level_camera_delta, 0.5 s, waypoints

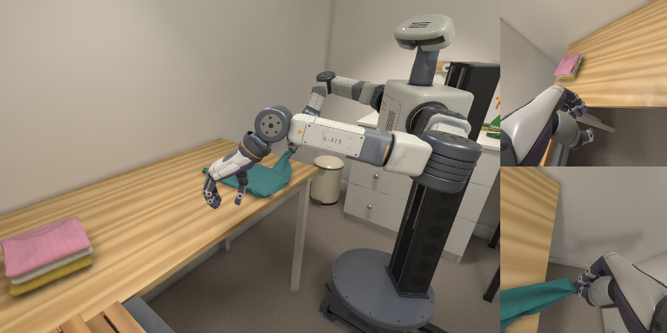R 211 512 1313, 0 100 0, -41 0 91, 0, tips 13 39 125, 22 50 126, 3 49 126, -12 47 121, -27 49 109. L -52 354 575, 0 100 0, 99 0 -10, 32, tips 15 -23 124, 21 -70 125, 4 -70 125, -12 -71 122, -28 -73 109. Base. Camera 1315, 0 42 91, 100 -1 0

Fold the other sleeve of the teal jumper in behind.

R490499504500498500501t506536481i496479490m501490494r500501500l500500500 L500499501t500500500m500500500r500500500l500500500 B500500501
